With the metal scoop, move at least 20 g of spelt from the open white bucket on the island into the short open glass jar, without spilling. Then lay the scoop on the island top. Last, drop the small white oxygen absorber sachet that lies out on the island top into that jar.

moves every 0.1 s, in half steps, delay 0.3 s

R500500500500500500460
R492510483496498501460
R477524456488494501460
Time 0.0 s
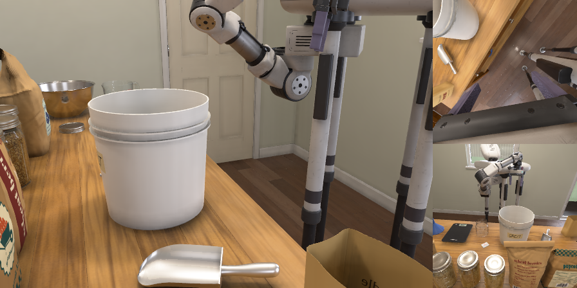C520 R559523457485599493533512594110e498502506

R462540429482490500500
R451550411478490501500
R447558402479490505460e473548490
R447562402479490507460e477546489
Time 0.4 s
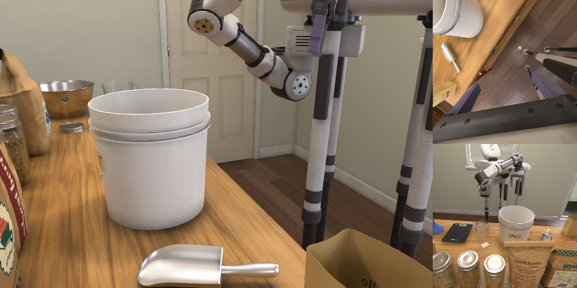C520 R556527452485598487530517594105e497504506

R449564401483490508464e482544486
R449566403488490509500e487542481
R449568403494492510500e496536474
R450566405496492509500e501534469
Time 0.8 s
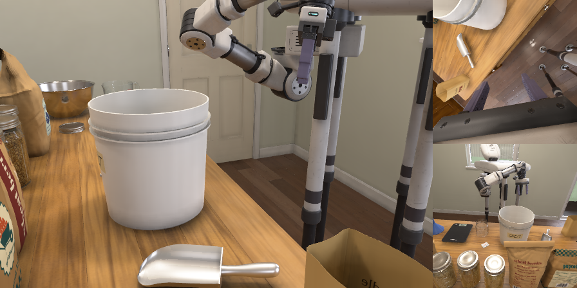C520 R546538432483595473523531592070e491514503

R452566405500492510500e509532461
R451564403503494512500e516530455
R451562401507494511500e526526446
R451560401509496512500e533524442
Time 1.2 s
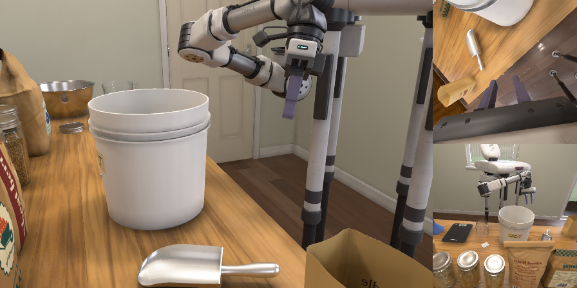C520 R536552413479593469515535592034e490521498

R454562404514498513500e547524431
R455564404518498516500e563524421
R458562407523500517500
R462560415525504518500
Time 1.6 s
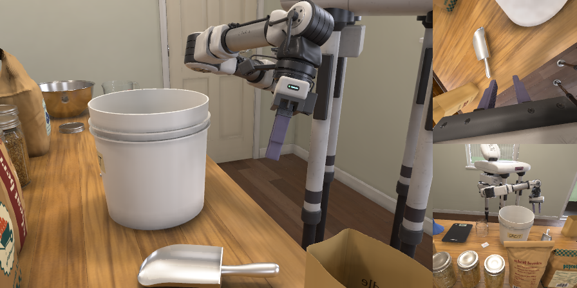C520 R525567390472593475509529595034e498528483

R467556426525504517500
R474544438520504516500
R478536452518504514500
R486522468513504511500
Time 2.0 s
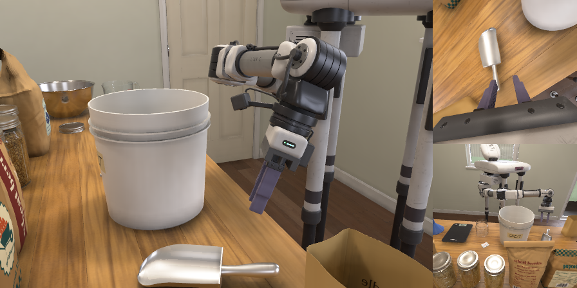C520 R518578375462592490508514599034e511533469

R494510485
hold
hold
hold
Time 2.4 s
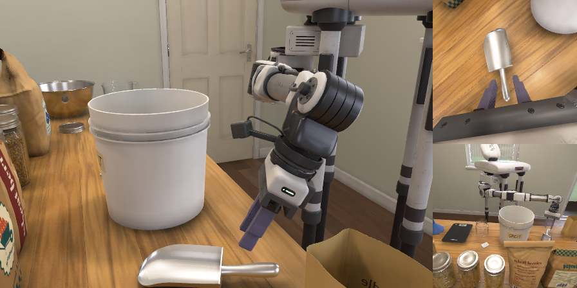C520 R515585366455589502510503599034e533541456

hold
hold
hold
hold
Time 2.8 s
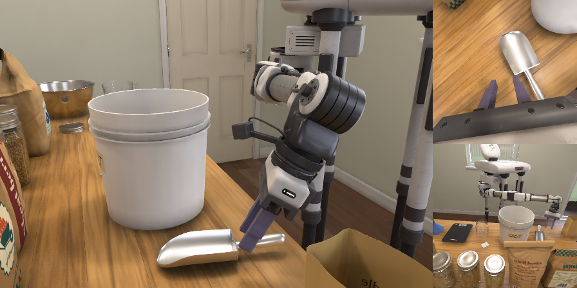C520 R515585366455589502510503599034e535541455

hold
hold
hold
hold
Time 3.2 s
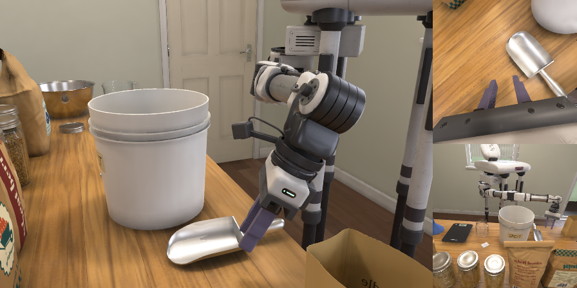C520 R515585366455589502510503599034e535541455

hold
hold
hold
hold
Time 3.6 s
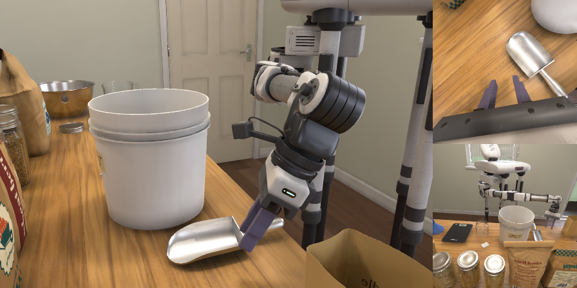C520 R515585366455589502510503599034e535541455

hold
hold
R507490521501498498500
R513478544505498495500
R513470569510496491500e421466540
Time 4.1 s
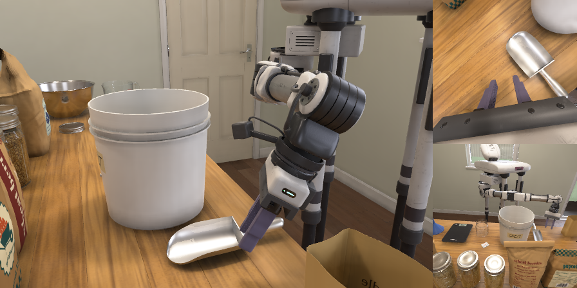C520 R515585366455589502510503599034e535541455

R516472582514496490500e425466546
R513476592520494489500e430470548
R511482594524488488500e439472546
R508496582523476486500e446472547
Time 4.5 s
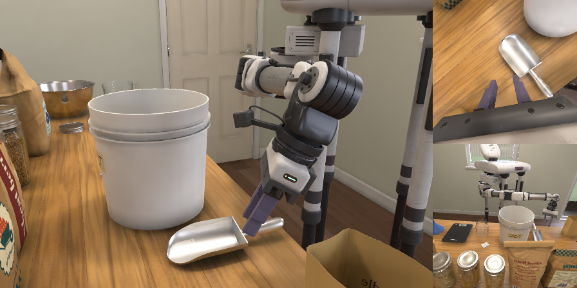C520 R517581374457590504508500600034e524537460

R508510564520466489500e452484541
R510524531509460496500e464496530
R514532497493458504500e471504524
R513538478480464511500e475502523
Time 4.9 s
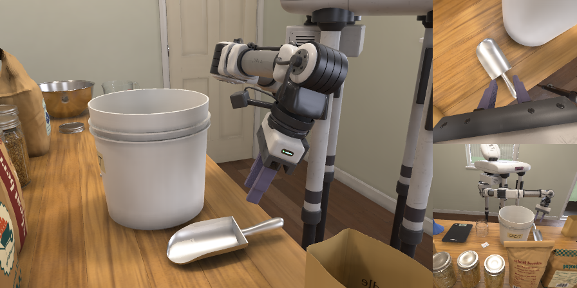C520 R519578391463592512498486599034e511531470

R511546477474474513500
R498560484482486509500
R483570490491494504500
R478564495
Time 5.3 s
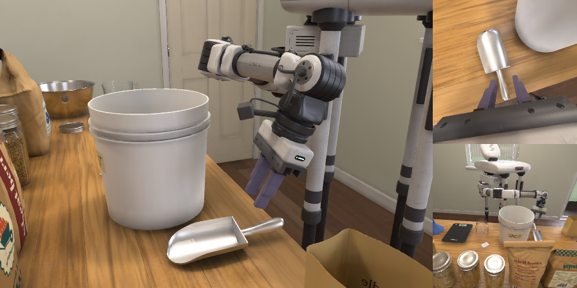C520 R521584393459591499471488595034e504531475

R483548496
R483530496
R482518494
R486506495
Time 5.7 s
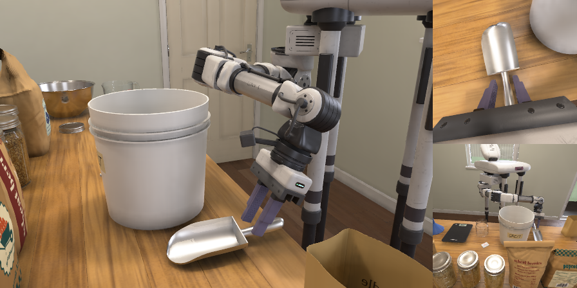C520 R519596391456589488465495594034e501536477

hold
hold
hold
R500500500500500500466
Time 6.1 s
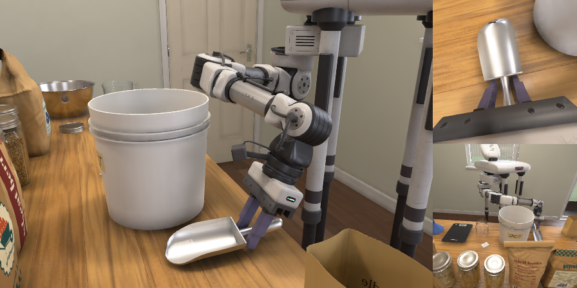C520 R516601390456589488465495594034e500539477

hold
hold
hold
hold
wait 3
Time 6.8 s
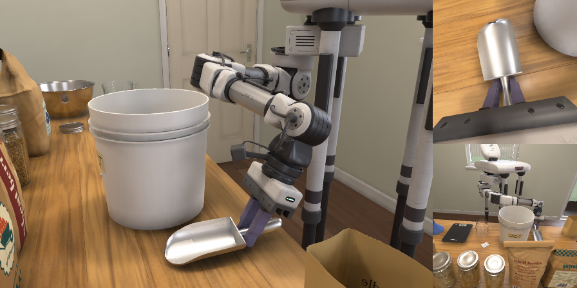C520 R516601390456589488465495594017e500539477

R500490500e502488501
R500470500e503478503
R498444500e503470505
R494426500e502466510
R484414500498500499500e500462515
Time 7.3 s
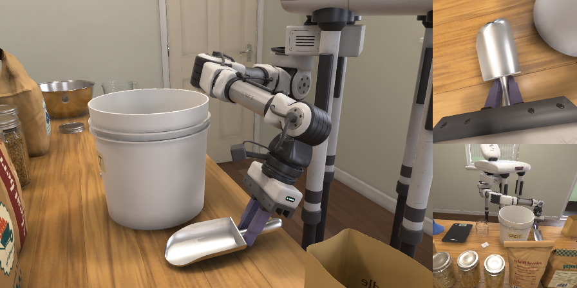C520 R515600390456589488465495594017e500537477

R471404499496500499500e497458519
R462396497495500497500e498456523
R457390494495500497500e501454522
R457388492493500498500e505456519
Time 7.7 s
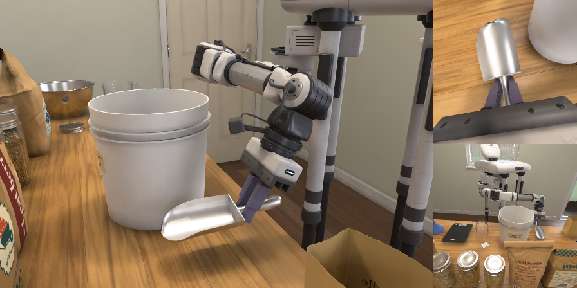C520 R514587390456589488465496594017e500532479

R459384494493500498500e510456514
R461384501493500498500e510458516
R462388512493500496500e506458523
R461400532e494464534
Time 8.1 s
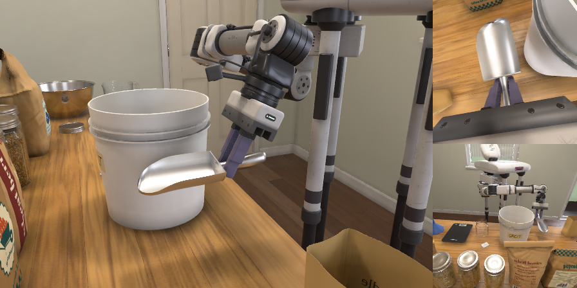C520 R506565389459590484465500594017e500523483

R458414556495502495500e474482546
R456434579497504495500e458490564
R454456598498506492500
R461474609500508492500
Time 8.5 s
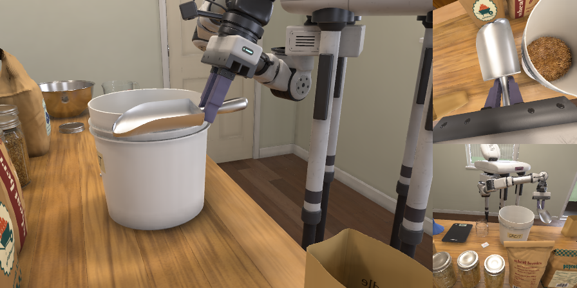C520 R498542391461590480465505594017e501515488

R467488617501508489500
R474498612503508489500e460504595
R479502598504506491500e469504582
R488504567504504493500e481504554
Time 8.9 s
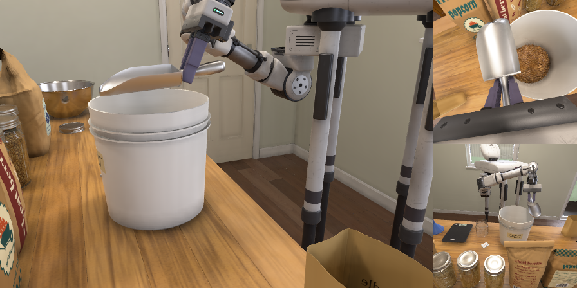C520 R489531410465591479469509595017e491513504

R496502532
hold
R502502500
hold
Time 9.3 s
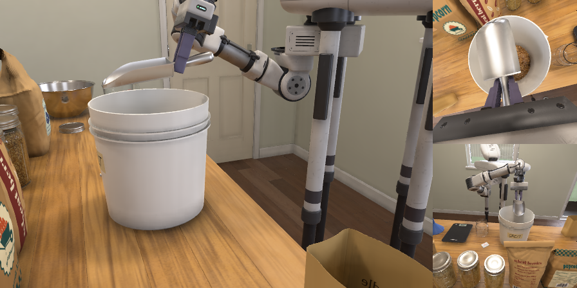C520 R484531429470594482473510596017e484514520

R500504498499502496500
R496512493498502490500
R494526491500502482500
R492538494503502472500
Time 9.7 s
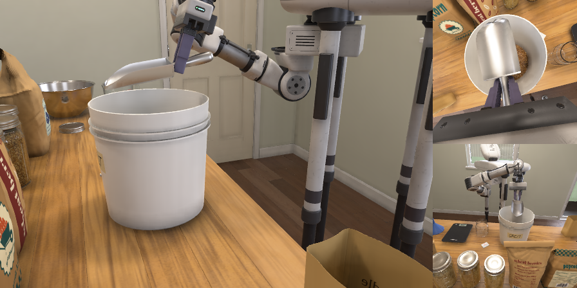C520 R484531430471594483474509596017e484514521

R498546499508500467500
R502546500510500467500
R507544502510500467500e491530490
R509544502508500467500e495516497
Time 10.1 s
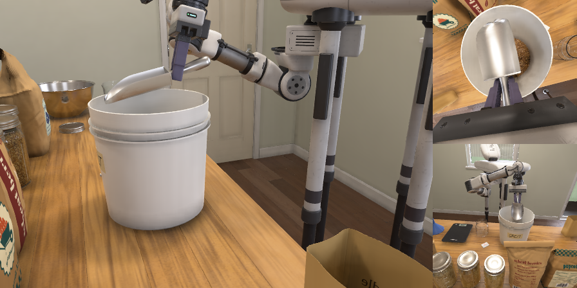C520 R483536429483597484476512596017e482519519

R505546503508500467500e494518500
R502552501508500467500e493520498
R502558501510500467500e493524496
R505560503510500467500e492532494
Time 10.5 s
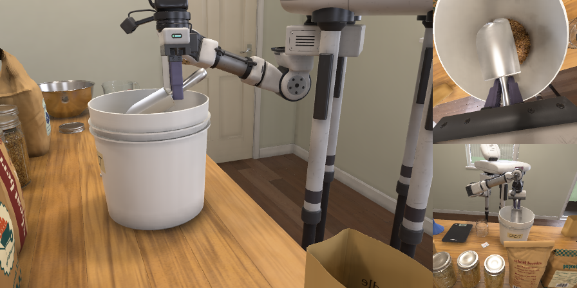C520 R484546429506599491479510597017e480525517

R509556502508500473500e493524498
R507550502504500484500e494518508
R502544501500500498500e494508510
R498540500498500507500
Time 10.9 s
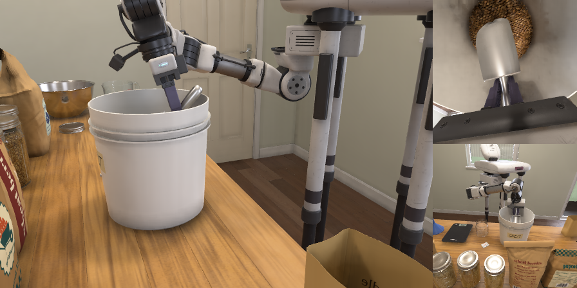C520 R485557429530595498481508598017e479531516

R494538500497500511500
R491538498497502513500
R491540498496502516500
R491540496494500518500
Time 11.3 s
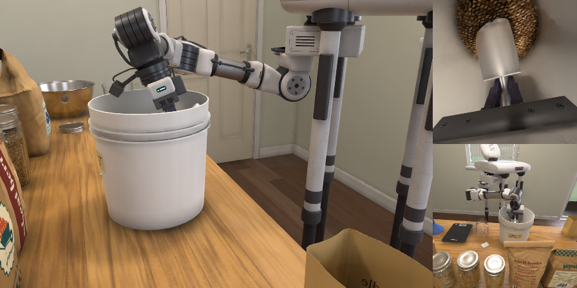C520 R486567430534594499481508598017e477533518

R489540497495500520500e496498517
R489538497495500522500
R489538499494500524500
R489536497492500525500e495510514
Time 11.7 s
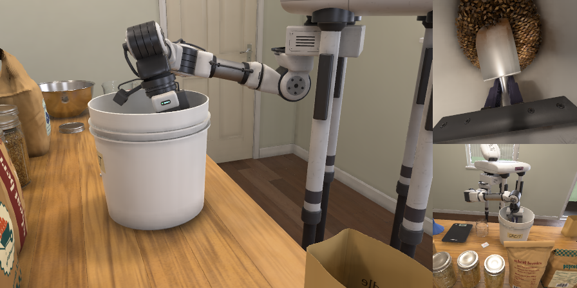C520 R485574429524597496481509598017e476535521

R489530497494500524500e497508511
R489520497495500522500
R491502496496500517500
R493480498
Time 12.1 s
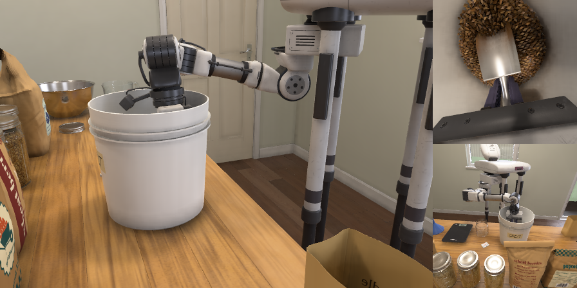C520 R482582428506599490479511597017e475536525

R496456499
R498434500500500500500
R502422500500500498500e513460493
R504416499501500498500
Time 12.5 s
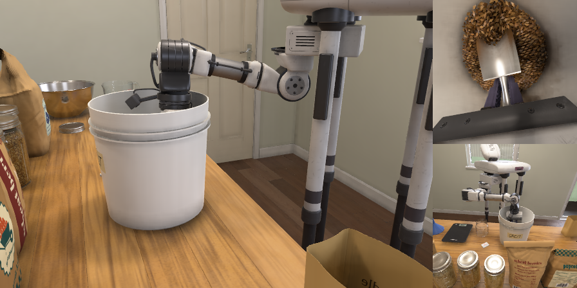C520 R481582428497599488478511597017e476534525

R502414500
R502414500500500502500
R498416500498500509500e519454495
R496418499494500516500e521448501
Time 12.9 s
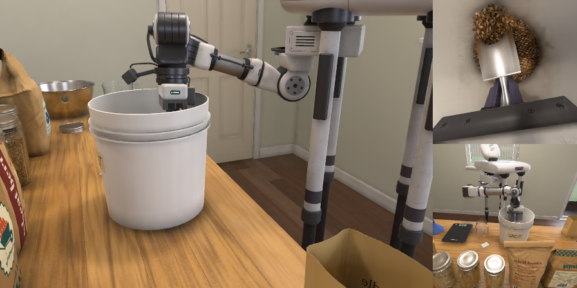C520 R481568428498599489478511597017e478527524

R489432497493500520500e519456503
R480456495495500520500e515470500
R478478493497500513500
hold
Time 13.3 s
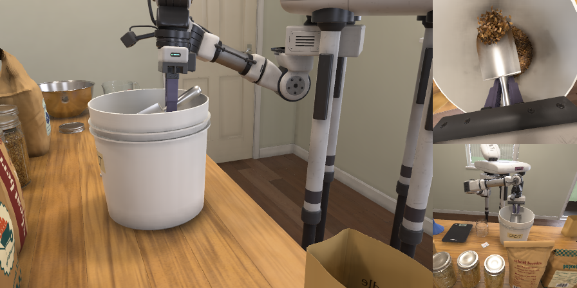C520 R480548428491599486477511597017e482517523

R504496501498500507500
R522492507496500516500e496504509
R533484510492500527500e497500513
R535478510492500533500e497502511
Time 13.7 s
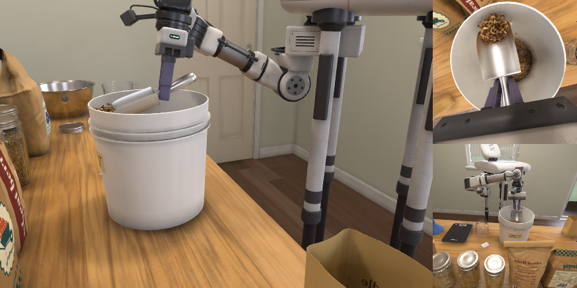C520 R477544427485598485476511597017e483515523

R527476508491500537500e500496508
R517478504489500538500
R509480502489500538500e506486509
R504480501489500538500e506486507
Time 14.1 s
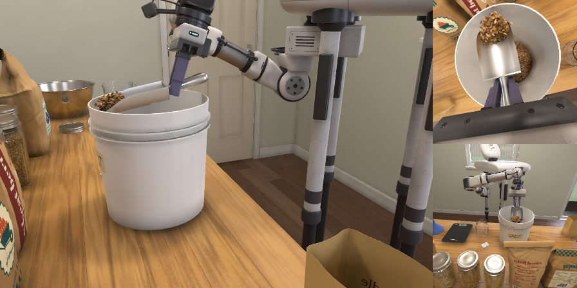C520 R483542429469593480475512596017e483515525

R500478500491500539500e502494501
R498478499491500539500e499502496
R496476499489500540500e502498500
R493474498489500538500e503492503
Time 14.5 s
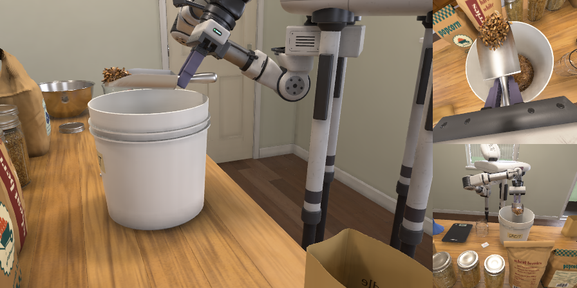C520 R485537429446580473472512595017e484513527

R491474498490500535500e500500498
R493478498491500531500e497508495
R496486499495500522500
R498492500497500511500
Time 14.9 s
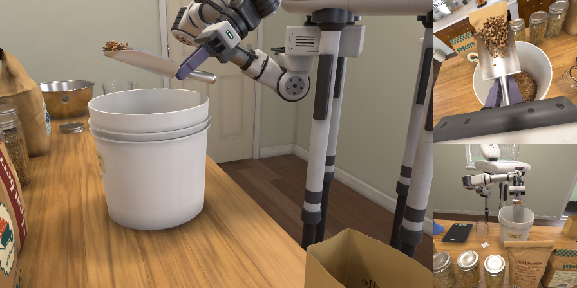C520 R484532429426560468468511594017e484512527

hold
hold
hold
hold
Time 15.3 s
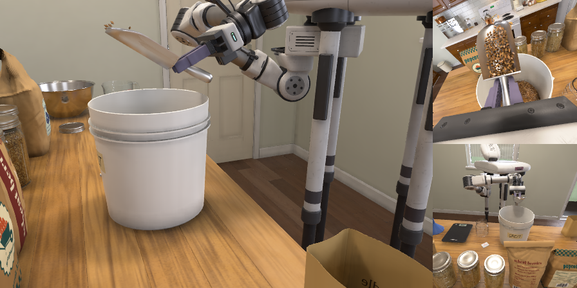C520 R483529429418546466467510594017e484512526

hold
hold
hold
hold
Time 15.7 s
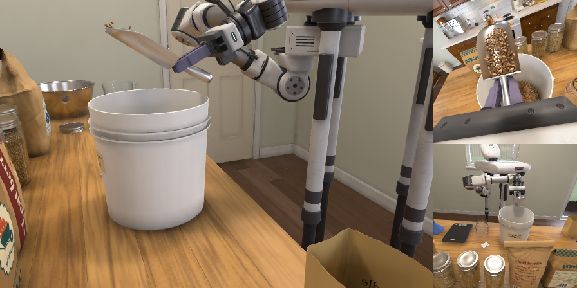C520 R483529429418546466467511594017e484513526

R502500508502502493500
R502500518502504483500
R505502530502508475500
R508504539501510473500
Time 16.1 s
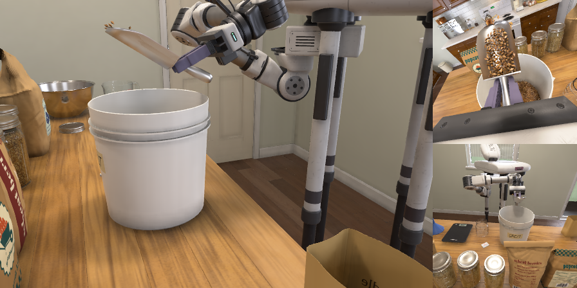C520 R483529429418546466467511594017e484513526

R512510549503514472500
R516514556501518473500
R520518565500520475500e500490535
R525522574499522478500e504482549
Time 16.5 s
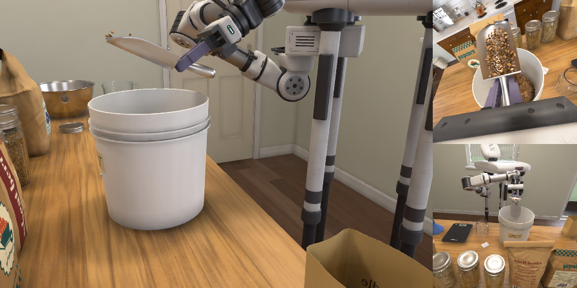C520 R484530434425559470473514595017e483515528

R526524580497524480500e503486555
R526528580495526479500e506488558
R522534573494524477500e502498557
R521542567496522476500e504498559
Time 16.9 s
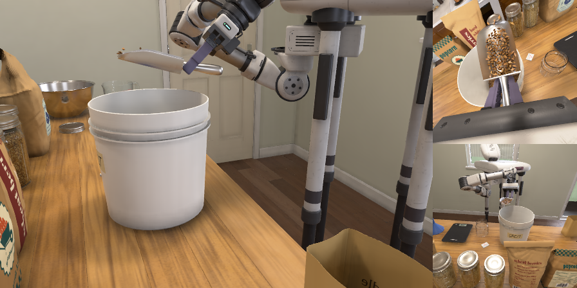C520 R488534447433572480489517598017e482514535

R517552560498520474500e505502561
R514562556500520473500e499514556
R511572551500518475500
R509578545501514477500
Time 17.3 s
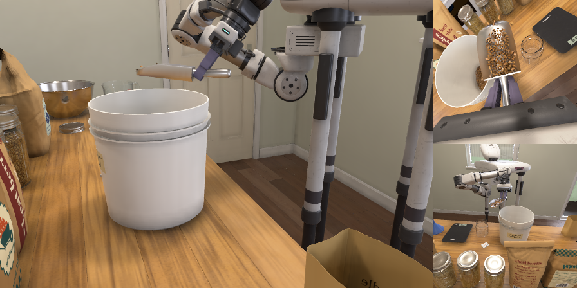C520 R493540462443581487508521597017e482514546

R509572537501512479500e494532543
R507558529500510484500e507506544
R504534517e509494529
Re505496511
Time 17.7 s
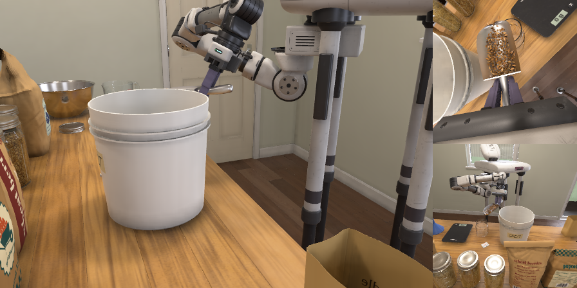C520 R495555473457590493524518595017e481520557

hold
hold
hold
hold
